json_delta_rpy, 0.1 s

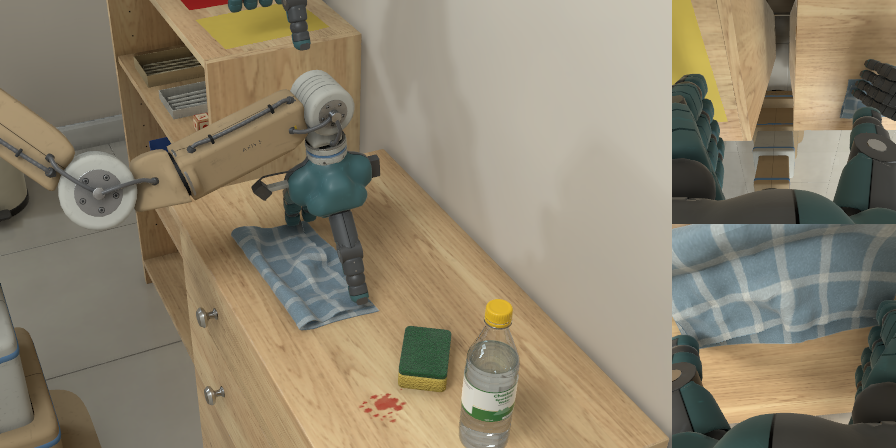R 614 -392 32, 10 2 -100, 13 99 3, 156, tips 0 -111 170, 43 106 175, 14 106 175, -14 106 175, -43 106 175. L 657 -68 288, 0 0 -100, 1 -100 0, 156, tips 0 97 180, 43 -93 183, 14 -93 183, -14 -93 183, -43 -93 183. Camera 91 -1513 940, 35 74 -57, 91 -42 0

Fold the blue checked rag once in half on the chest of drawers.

{"right": {"position": {"x": -2.6, "y": 0.3, "z": 6.4}, "thumb": {"thumb_x": 0.0, "thumb_y": 3.2, "thumb_z": 2.0}, "index": {"index_x": 0.0, "index_y": -0.9, "index_z": 0.6}, "middle": {"middle_x": 0.0, "middle_y": -0.9, "middle_z": 0.6}, "ring": {"ring_x": 0.0, "ring_y": -0.9, "ring_z": 0.6}, "little": {"little_x": 0.0, "little_y": -0.9, "little_z": 0.6}}}
